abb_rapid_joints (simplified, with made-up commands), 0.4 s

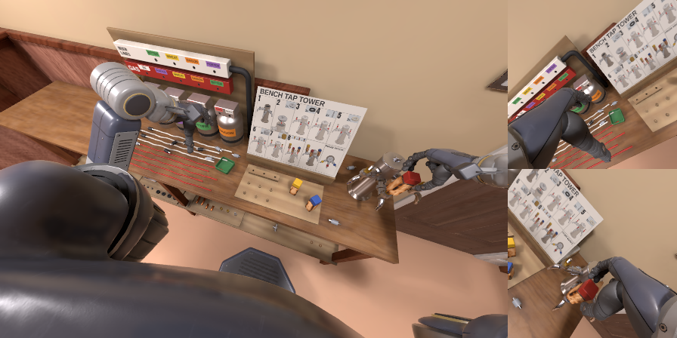R joints 80 76 -76 104 78 -70 3, 477 -330 1085, 0 0 -100, 95 31 0, 48, tips 15 15 125, 24 78 126, 6 78 126, -10 41 65, -22 39 58. L joints 74 58 -50 130 60 -108 26, 382 295 1131, 0 0 -100, -100 0 0, 96, tips 15 12 123, 21 -106 124, 4 -106 125, -13 -107 122, -28 -104 102. Torso joints 660. Base. Camera 98 23 1507, 50 18 -85, 33 -94 0
T_ROB_R: MoveAbsJ [80.2,75.9,-76.0,104.1,77.5,-69.7,2.7], v10, fine, tool0;
T_ROB_R: g_MoveTo 48.0;
T_ROB_R: Set_thumb [14.8,15.2,124.7];
T_ROB_R: Set_index [23.7,78.1,125.8];
T_ROB_R: Set_middle [6.0,78.4,125.7];
T_ROB_R: Set_ring [-9.8,40.8,64.7];
T_ROB_R: Set_little [-21.6,39.5,57.7];
T_ROB_L: MoveAbsJ [74.1,57.6,-49.9,129.5,59.8,-108.1,26.5], v10, fine, tool0;
T_ROB_L: g_MoveTo 96.0;
T_ROB_L: Set_thumb [15.0,12.0,123.1];
T_ROB_L: Set_index [21.1,-105.7,124.2];
T_ROB_L: Set_middle [4.0,-106.2,125.3];
T_ROB_L: Set_ring [-12.5,-106.9,121.5];
T_ROB_L: Set_little [-28.1,-104.4,102.2];
Set_torso [660.2];
Set_base [0.0,0.0,0.0];

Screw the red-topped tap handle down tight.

T_ROB_R: MoveAbsJ [72.3,75.7,-71.1,84.4,101.9,-83.2,-49.6], v200, fine, tool0;
T_ROB_R: g_MoveTo 47.8;
T_ROB_R: Set_thumb [14.6,15.4,124.7];
T_ROB_R: Set_index [23.7,78.0,125.8];
T_ROB_R: Set_middle [5.9,78.5,125.6];
T_ROB_R: Set_ring [-9.9,40.7,64.8];
T_ROB_R: Set_little [-21.7,39.5,59.4];
T_ROB_L: MoveAbsJ [74.0,57.9,-49.7,129.5,60.1,-108.2,26.6], v10, fine, tool0;
Set_torso [659.0];
Set_base [0.1,0.0,0.0];
